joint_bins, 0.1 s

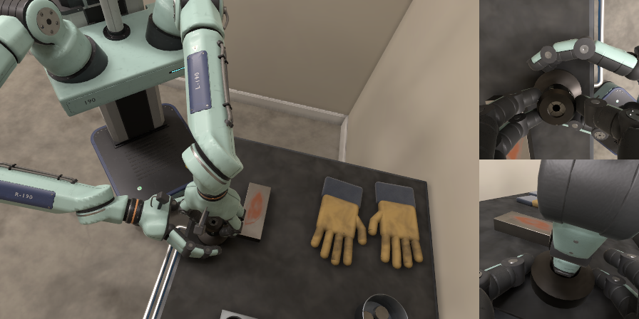R joints 51 78 61 104 124 -3 -139, 724 -55 22, 55 78 -30, 83 -53 15, 82, tips 0 -44 176, 15 68 178, -15 53 179. L joints -29 71 -14 41 -33 92 42, 729 -59 69, 0 0 -100, -71 -70 0, 39, tips 0 30 176, 15 -32 178, -15 -32 178. Torso joints 528. Camera 978 -207 816, -41 34 -85, 53 85 8

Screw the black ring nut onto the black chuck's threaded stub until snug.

128 128 128 128 128 128 128 112 128 128 128 128 128 128 128 128 128 129 127 133 129 123 127 96 41 128 128 128 128 128 128 128 128 128 128
